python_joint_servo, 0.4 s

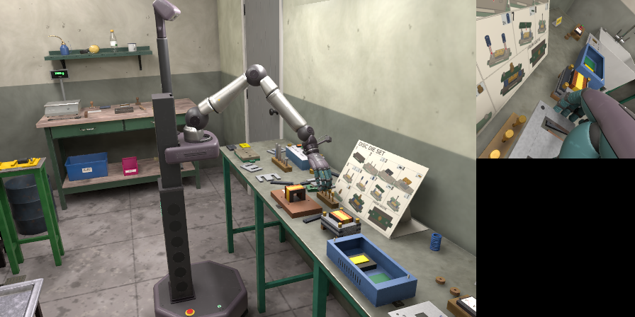R joints 19 56 -16 83 -45 27 97, 547 -378 968, 3 -3 -100, 10 -100 3, 74, tips 16 3 125, 21 92 126, 4 92 125, -13 92 121, -27 87 110. Torso joints 813. Base. Camera -168 -1754 1625, 22 92 -33, 97 -25 -4
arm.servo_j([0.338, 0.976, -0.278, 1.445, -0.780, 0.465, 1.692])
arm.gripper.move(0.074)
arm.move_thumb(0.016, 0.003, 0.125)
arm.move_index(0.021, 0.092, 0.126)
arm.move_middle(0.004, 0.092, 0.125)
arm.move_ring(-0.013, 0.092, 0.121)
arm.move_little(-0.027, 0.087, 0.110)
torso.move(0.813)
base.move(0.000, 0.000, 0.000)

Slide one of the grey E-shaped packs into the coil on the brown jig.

arm.servo_j([0.258, 0.884, -0.401, 1.694, -0.962, 0.080, 1.625])
arm.gripper.move(0.060)
arm.move_thumb(0.016, 0.037, 0.121)
arm.move_index(0.020, 0.073, 0.125)
arm.move_middle(0.005, 0.082, 0.125)
arm.move_ring(-0.012, 0.087, 0.122)
arm.move_little(-0.027, 0.089, 0.109)
